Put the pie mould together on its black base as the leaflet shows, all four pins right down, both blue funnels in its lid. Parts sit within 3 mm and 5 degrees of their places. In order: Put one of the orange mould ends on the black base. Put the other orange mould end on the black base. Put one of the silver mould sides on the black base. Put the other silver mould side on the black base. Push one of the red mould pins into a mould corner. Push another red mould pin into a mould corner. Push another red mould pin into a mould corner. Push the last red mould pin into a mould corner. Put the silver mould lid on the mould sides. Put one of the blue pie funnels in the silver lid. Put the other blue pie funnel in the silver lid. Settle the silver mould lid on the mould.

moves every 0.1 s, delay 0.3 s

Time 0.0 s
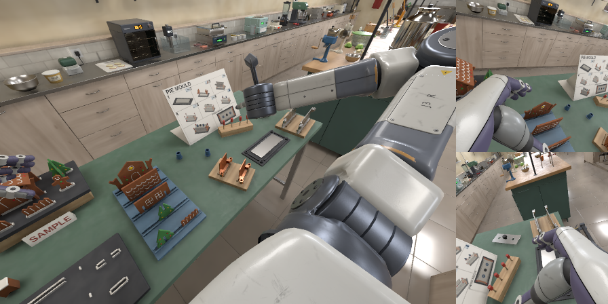C544 R522576390462559571589503545096t515488623i521606624m504606625r487607622l472604602e594525327 L395572306561561551564499424096t515512623i521394624m504394625r487393622l472396602e397610215 E453544

hold
R500498500 L500498500
R500493500e500492500 L500492500e500492500
R500485500e500484500 L500484500e500484500
R500477500e500478500 L500477500e500477500
R500472499e501475498 L500473500e498474502
R500472500e501475498 L500472500e498474502
R500476500e500477499 L500476500e499477501
R500479501e500479500 L500479500e501479500
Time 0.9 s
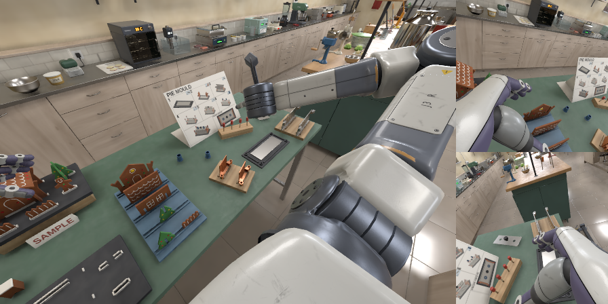C544 R522576390462560571589503545096t515488623i521606624m504606625r487607622l472604602e594525327 L395571306561561551564499424096t515512623i521394624m504394625r487393622l472396602e397609215 E453544

R500479500e500479500 L500480500e501480499
R500478500e500478500 L500479500e500478499
R500479500e500478500 L500479500e500479499
R500478500e500478500 L500478500e500478500
R500479500e500479500 L500479500e501479500
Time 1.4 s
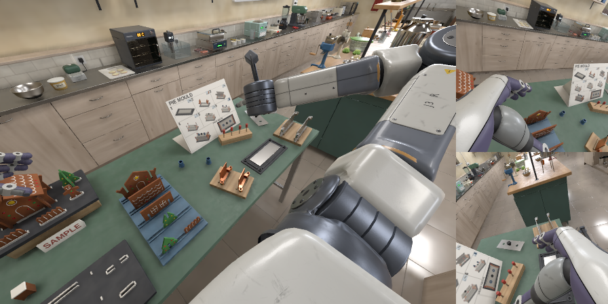C544 R522574390462560571589503545096t515488623i521606624m504606625r487607622l472604602e594525326 L395570306561561551565499424096t515512623i521394624m504394625r487393622l472396602e397608216 E453544

R500482500e500480501 L500482500e502481498
R500489500e499485502 L500489500e503486497
hold
hold
hold
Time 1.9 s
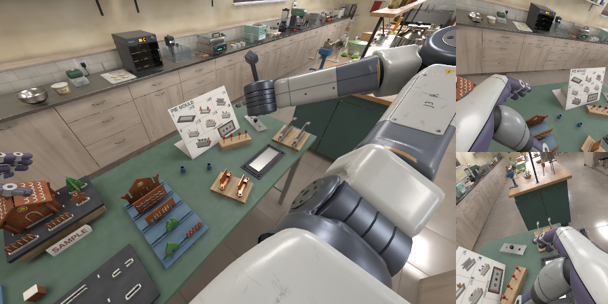C544 R522575390462560571589503545096t515488623i521606624m504606625r487607622l472604602e594525327 L395571306561561551564499424096t515512623i521394624m504394625r487393622l472396602e397609216 E453544

hold
hold
hold
B500497500
B500492500
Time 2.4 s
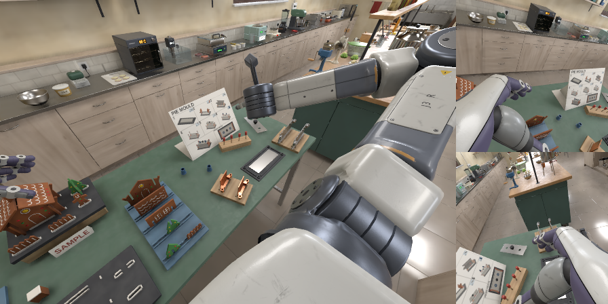C544 R522576390462560571589503545096t515488623i521606624m504606625r487607622l472604602e594526327 L395572306561561551564499424096t515512623i521394624m504394625r487393622l472396602e397610215 E453544

B500484500
B500477500
B500470500
B500463500
B500458500
B500452500
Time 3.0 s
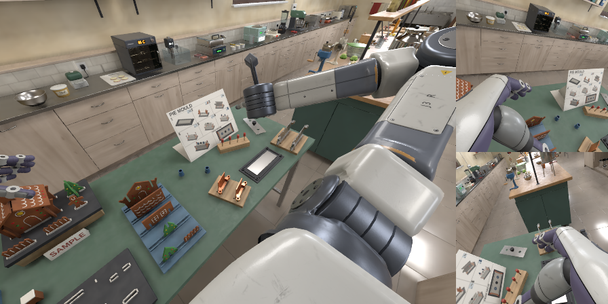C544 R523576390462559571589503545096t515488623i521606624m504606625r487607622l472604602e594526328 L395572306561560551564499424096t515512623i521394624m504394625r487393622l472396602e398610216 E453544

B500447500
B500441500
B500438500
B500434500
B499430500
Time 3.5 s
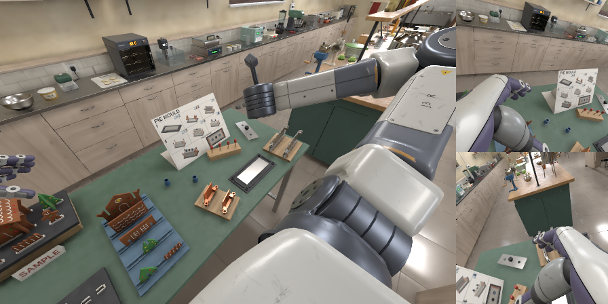C544 R523576390462560571589503545096t515488623i521606624m504606625r487607622l472604602e596526330 L395572306561561551564499424096t515512623i521394624m504394625r487393622l472396602e400610218 E453544

B499427500
B500425500
B500424500
B500424500
B500424500
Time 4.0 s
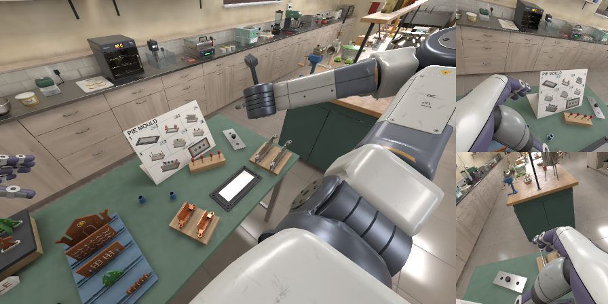C544 R523576390462560571589503545096t515488623i521606624m504606625r487607622l472604602e597525330 L395572306561561551564499424096t515512623i521394624m504394625r487393622l472396602e400610218 E453544

B500424500
B500425500
B500427500
B500430500
B500432500
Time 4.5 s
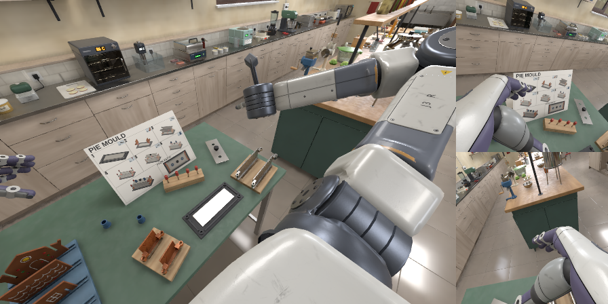C544 R522576390462560571589503545096t515488623i521606624m504606625r487607622l472604602e594525327 L395572306561561551564499424096t515512623i521394624m504394625r487393622l472396602e397610215 E453544

B499436500
B500441500
B500445500
B500451500
B500456500
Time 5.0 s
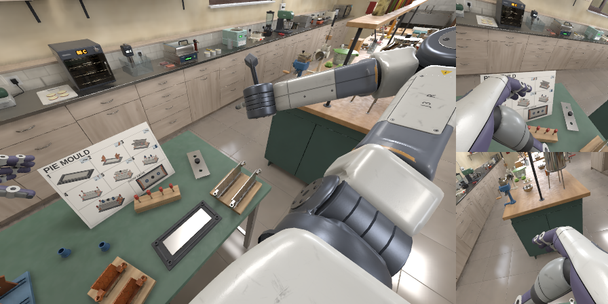C544 R522576390462560571589503545096t515488623i521606624m504606625r487607622l472604602e593525326 L395572305561561551564499424096t515512623i521394624m504394625r487393622l472396602e397609214 E453544

B500462500
B500469500
B500476500
B500482500
B500489500
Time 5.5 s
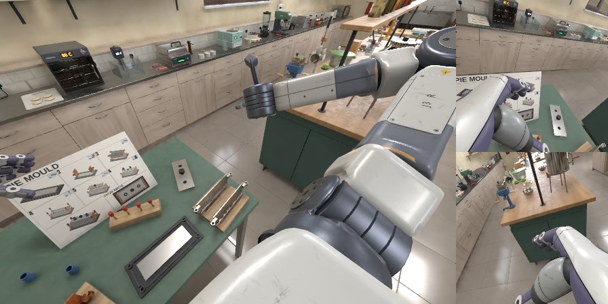C544 R522576390462560571589503545096t515488623i521606624m504606625r487607622l472604602e593525326 L395572306561561551564499424096t515512623i521394624m504394625r487393622l472396602e397609214 E453544

hold
hold
hold
hold
hold
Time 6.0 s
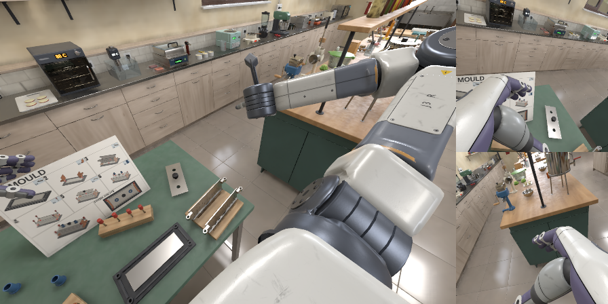C544 R522576390462560571589503545096t515488623i521606624m504606625r487607622l472604602e593525326 L395572306561561551565499424096t515512623i521394624m504394625r487393622l472396602e397609215 E453544

hold
E503501
E520505
E551513
E586522
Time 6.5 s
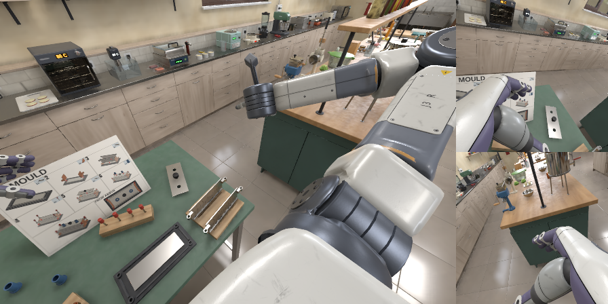C544 R522576390462560571589503545096t515488623i521606624m504606625r487607622l472604602e594525327 L395572306561561551564499424096t515512623i521394624m504394625r487393622l472396602e397610215 E453544

E613529
E625533
E620531
E596525
E561516
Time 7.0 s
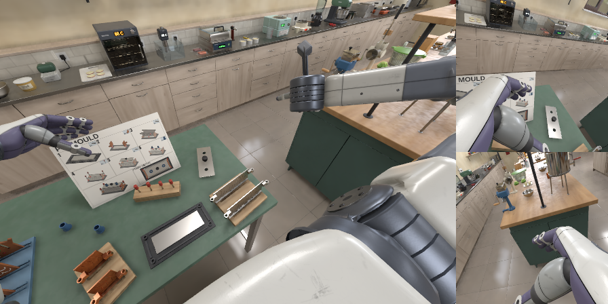C547 R557575382478560577597503525096t515488623i521606624m504606625r487607622l472604602e613524305 L414571327571561536546499411096t515512623i521394624m504394625r487393622l472396602e397608238 E466547

hold
hold
hold
hold
hold
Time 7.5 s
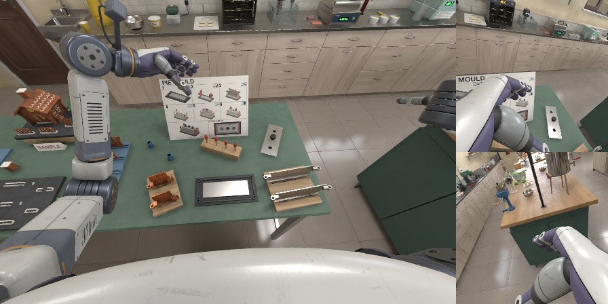C555 R627572334521560578596503472096t515488623i521606624m504606625r487607622l472604602e636521239 L476568359579561495495499400096t515512623i521394624m504394625r487393622l472396602e416605291 E496555

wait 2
Lr500502500
Li501500500m501500500r500520501l501508504
Li502500500m502500500r501551487l503537506
Li502500500r502562457l507561486
Lr502541448l506552460
Lr502514463l504526456
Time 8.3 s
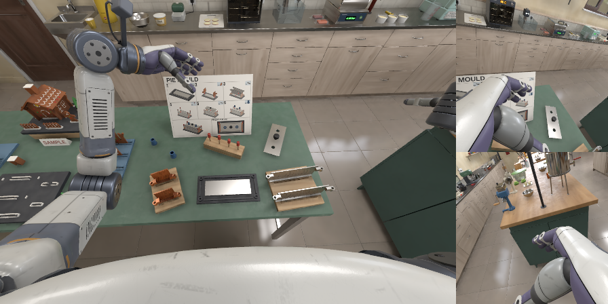C555 R628572332522560577596503471096t515488623i521606624m504606625r487607622l472604602e636521237 L478568359579561494494499400096t515512623i522395624m505394625r487407623l472401605e417605292 E497555

Lr501501487l500503475
Ll501500492
Lr500499496l501500495
L499504501500499501500l500500496
L497513502499498505500r500500498
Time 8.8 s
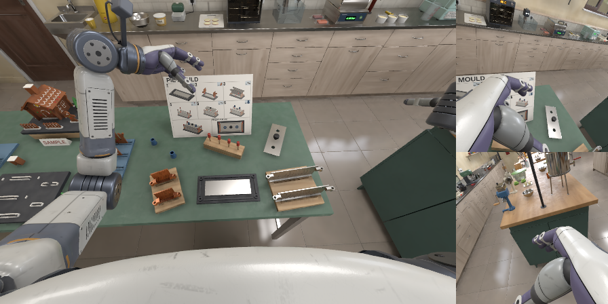C555 R628572332522560577596503471096t515488623i521606624m504606625r487607622l472604602e636521237 L478568359579561494494499400096t515512623i523394624m506394625r490460570l478461564e417605292 E497555

L493527502499496510500e497506493
L488541503498494516500e497509489
L482553501497491521500e495512485
L476560499497490526500e493513482
L470565494497490530500e492514479
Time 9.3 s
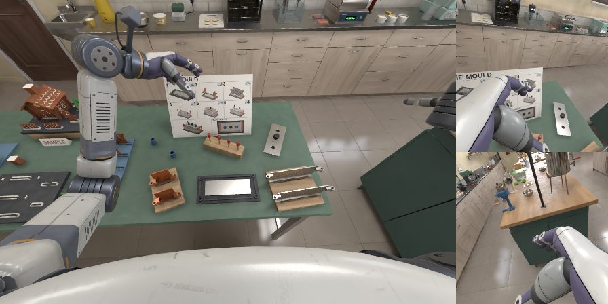C555 R628572332522560577596503471096t515488623i521606624m504606625r487607622l472604602e636521237 L475575360574568497498497400096t515512623i523394624m506394625r490460567l479461560e416606291 E497555

L465566490496490532500e491514477
L461563484496490534500e490514475
L458557478496490534500e490514474
L458549474496490534500e490512473
L460541471496491532500e491511474
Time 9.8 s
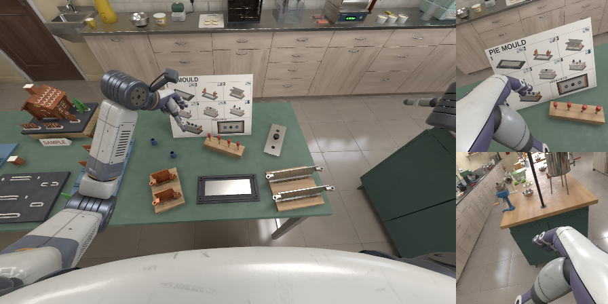C555 R628572332522560577596503471096t515488623i521606624m504606625r487607622l472604602e636521237 L462604359539592501515495401096t515512623i523394624m506394625r490460567l479461560e412613281 E497555

L465531471497493529500e492509476
L469523471497494526500e493508477
L475516475498495522500e494505481
L481511479499496517500e495503485
L487507485499498512500e496503489
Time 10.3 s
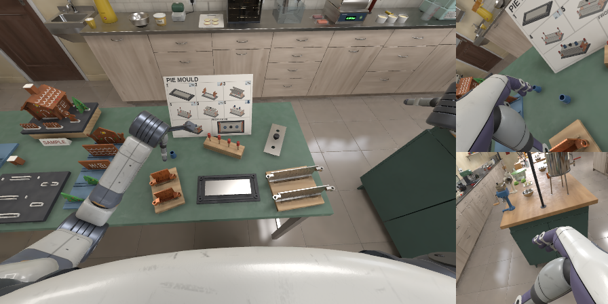C555 R628572332522560577596503471096t515488623i521606624m504606625r487607622l472604602e636521237 L438629344480598496533503406096t515512623i523394624m506394625r490460567l479461560e407619268 E497555

L493503491499499507500
hold
hold
hold
L500508500t500489501i500515501m500512500
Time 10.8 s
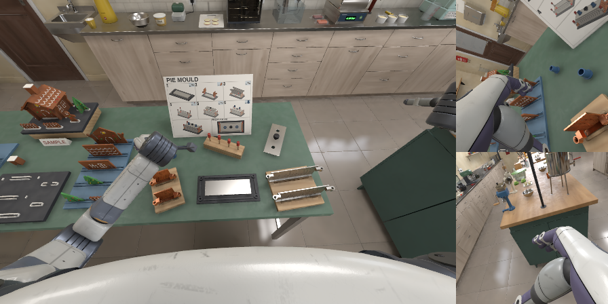C555 R628572332522560577596503471096t515488623i521606624m504606625r487607622l472604602e636521238 L430633336459591493536510407096t515512623i523394624m506394625r490460567l479461560e405621260 E497555

L500516500
L500525500500501500500t500486501i501512500m500512500
L500531500t500488500i501511500m500512500
L500536499500502500500t500488500i500512500m500512500
L500539499t500489500i500512500m500512500
L500537500t500489500i500512500m500512500
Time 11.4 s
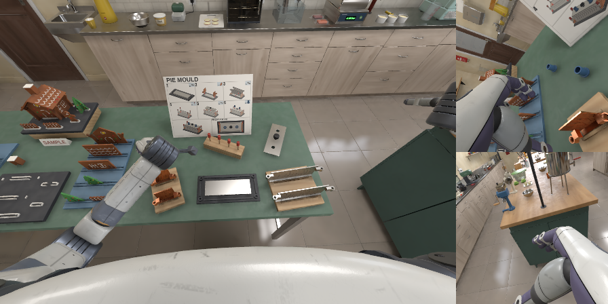C555 R628572332522560577596503471096t515488623i521606624m504606625r487607622l472604602e636521237 L429637336458591493536509407080t515502624i523409625m506405625r490460567l478461560e405622258 E497555

L500532500t500490500i500512500m500512500
L501524500t500490500i500506500m500512500
L500517500500501500500t500490500i500505500m500505500e498500496
L500509500t500501500i500501500m500501500
Lt501491498i499508499m500506498r500500498l500500499
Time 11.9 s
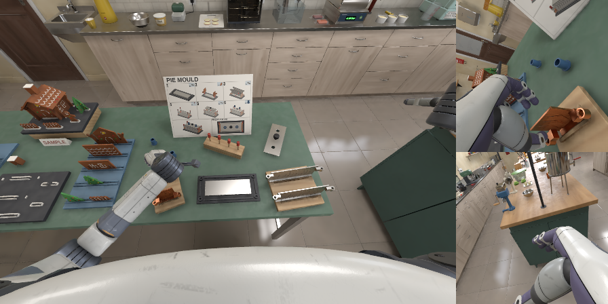C555 R628572332522560577596503471096t515488623i521606624m504606625r487607622l472604602e636521237 L429655336458590494534509406044t515484625i524426626m506423625r490460567l479461560e406625251 E497555

Lt500497500i500501500m500503500r500500499
Lt501488497i499505498m500505498r500500499
Lt499501501i500498501m500499501r500500501l501500500
Lt499498501i500503501m500504501
hold
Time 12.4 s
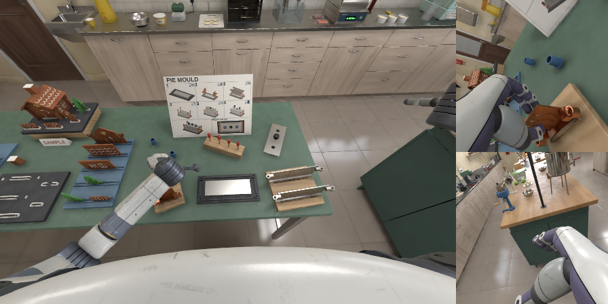C555 R628572332522560577596503471096t515488623i521606624m504606625r487607622l472604602e636521237 L430661335458590494533509406022t516472624i523436625m506435625r490460565l478461559e406625250 E497555

Lt500496500i500506500m500505500
Lt500495500i500507500m500506500
Lt500495500i500507500m501505500
Lt500495500i500507499m500505500
Lt500495500i500506499m500506500
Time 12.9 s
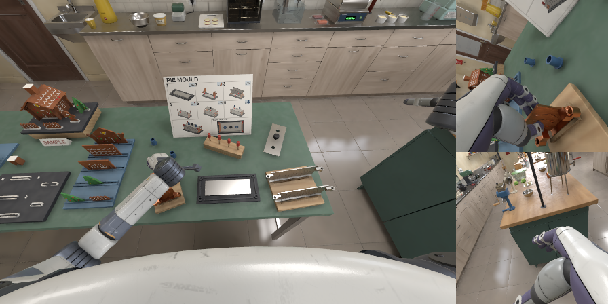C555 R628572332522560577596503471096t515488623i521606624m504606625r487607622l472604602e636521237 L430661335458590494533509406014t515469625i523439626m506439626r490460566l479461559e406625250 E497555

Lt500495500m500506500
Lt500495498m500502499r500500499
Lt501487495i498506497m500503496r500500498l500499498
L500496500t502480492i497509496m499507495r500500497l500500497
L500487500t502481492m499508495r500500497
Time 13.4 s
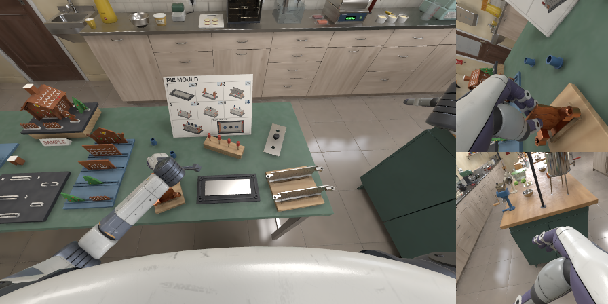C555 R628572332522560577596503471096t515488623i521606624m504606625r487607622l472604602e636521237 L429661335458590494533509406001t515463625i524447626m506447626r490460566l479461559e406625250 E497555

L505481499500503500500t502481493i498511496m499509496r500500497l501500498
L513482497500510500500r500500497l501499498
L519488494500516500500r500500497l501499498
L520494493500519500500t503481492r500500497l500500498
L518498494500519500500
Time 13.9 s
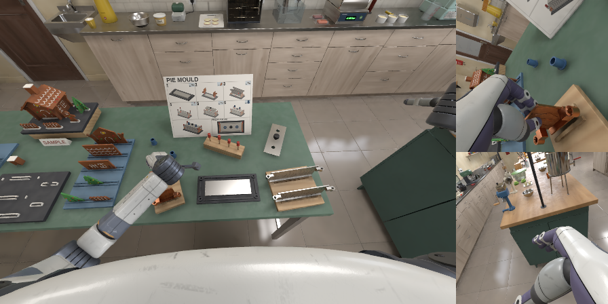C555 R628572332522560577596503471096t515488623i521606624m504606625r487607622l472604602e636521237 L430657335458591494532509406000t515461624i523447626m506447625r490460562l479461556e405624251 E497555

L517500495500520500500r500499497l500500498
L516500495500520499500e482490495
L515500495500520499500e481488496
L514500495500519500500m500508496r499499499l500499499e482488496
L514501495500519500500
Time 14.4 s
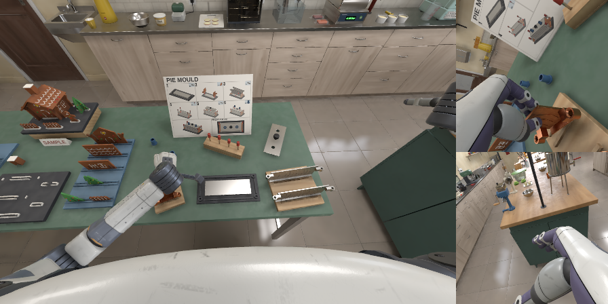C555 R628572332522560577596503471096t515488623i521606624m504606625r487607622l472604602e636521237 L439654333458590508501509400000t515462624i524449626m506447625r491460559l479460553e400622248 E497555

L514501495500520500500
L514501495500520499500r500498499l500499499
L513501496500520499500
L512501496500520500500
L512501496500520500500
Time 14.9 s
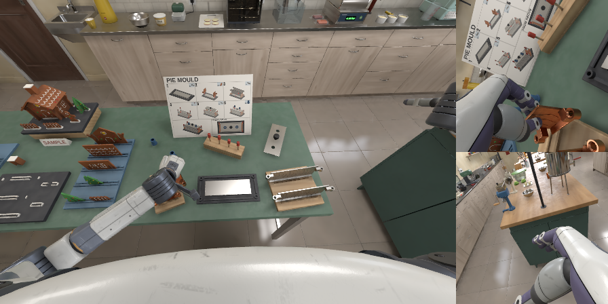C555 R628572332522559577596503471096t515488623i521606624m504606625r487607622l472604602e636521237 L446655331462590520471509405000t515462624i524449626m507447625r490459557l479459552e391616246 E497555

L513501496500520499500
L513501496500520499500
L512502496500520500500
L512502496500519500500
L512502496500519500500
